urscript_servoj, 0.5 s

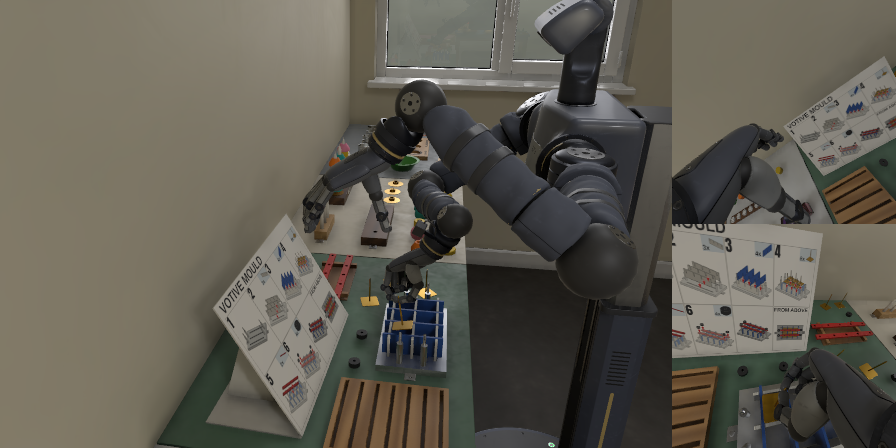R joints 55 0 -91 108 22 -105 139, 380 141 121, 6 43 -90, 85 -50 -19, 0, tips 18 38 106, 19 52 108, 7 45 64, -10 42 57, -22 41 52. L joints 92 85 -59 116 86 -88 30, 449 400 426, 0 0 -100, -100 0 0, 96, tips 15 12 123, 21 -106 124, 4 -106 125, -13 -107 122, -28 -104 102. Torso joints 754. Base. Camera 319 1250 813, 16 -90 -41, -98 -17 -1
servoj([0.9632, -0.0076, -1.5811, 1.8927, 0.3857, -1.8267, 2.4204]) # right
rq_move(255) # right
set_thumb([0.018, 0.038, 0.106]) # right
set_index([0.019, 0.052, 0.108]) # right
set_middle([0.007, 0.045, 0.064]) # right
set_ring([-0.010, 0.042, 0.057]) # right
set_little([-0.022, 0.041, 0.052]) # right
servoj([1.6062, 1.4877, -1.0324, 2.0241, 1.4977, -1.5280, 0.5254]) # left
rq_move(0) # left
set_thumb([0.015, 0.012, 0.123]) # left
set_index([0.021, -0.106, 0.124]) # left
set_middle([0.004, -0.106, 0.125]) # left
set_ring([-0.013, -0.107, 0.122]) # left
set_little([-0.028, -0.104, 0.102]) # left
set_torso([0.754])
set_base([0.000, 0.000, 0.0000])

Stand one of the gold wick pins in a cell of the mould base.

servoj([0.9546, 0.0032, -1.5961, 1.8779, 0.3712, -1.8082, 2.4124]) # right
set_thumb([0.018, 0.041, 0.105]) # right
set_index([0.020, 0.049, 0.106]) # right
set_little([-0.021, 0.040, 0.053]) # right
servoj([1.6057, 1.4885, -1.0326, 2.0240, 1.4980, -1.5271, 0.5246]) # left
set_base([0.000, 0.000, -0.0002])
